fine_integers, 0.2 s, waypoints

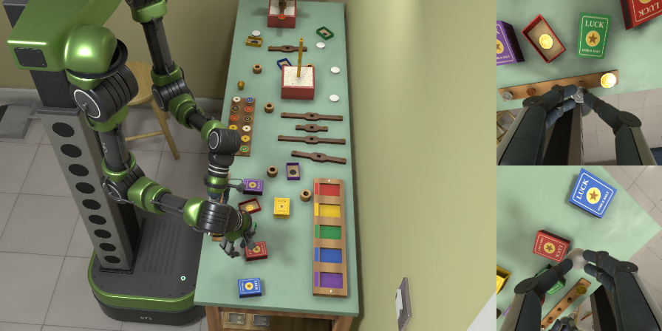R 399 -324 841, 0 1 -100, -73 -68 -1, 15, tips 0 -18 145, 12 14 147, -12 14 147. L 325 -175 836, 0 0 -100, -24 -97 0, 10, tips 0 15 145, 12 -12 147, -12 -12 147. Base. Camera 507 -1169 2259, -6 63 -77, 100 9 0
39895,-32377,84113,-28722,12575,7,1470,0,-1800,14516,1151,1371,14699,-1152,1388,14720,32510,-17534,83571,-31156,3857,-55,955,0,1468,14518,1152,-1190,14726,-1151,-1204,14683,0,0,0

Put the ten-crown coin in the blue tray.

39899,-32152,84203,-28742,12578,-8,0,0,-830,14146,1152,557,14389,-1152,459,14392,32503,-17287,83619,-31176,3857,-57,0,0,488,14110,1151,-349,14379,-1152,-455,14365,102,3476,-1
